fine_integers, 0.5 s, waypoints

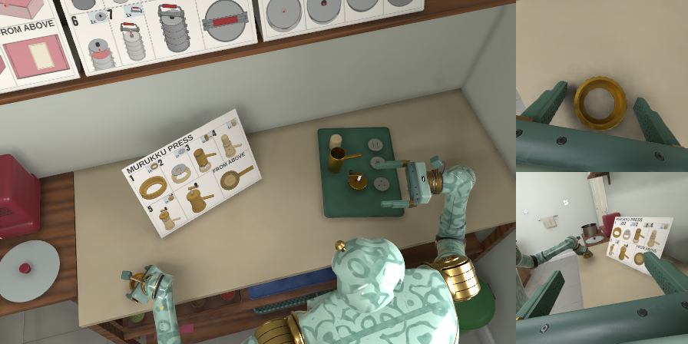R 392 -183 334, 33 94 -7, 94 -33 2, 110. L 469 587 22, 46 41 -79, 67 -75 -1, 92. Base. Camera -80 314 1467, 48 -14 -86, -33 -94 -3
39198,-18298,33377,-15062,-10934,-14293,11000,46867,58666,2198,-25836,-9825,-8895,9200,0,0,0

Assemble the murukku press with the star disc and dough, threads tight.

39182,-18321,33382,-15052,-10937,-14299,11000,46856,58682,2006,-25827,-9817,-8949,5859,5,-2,-1
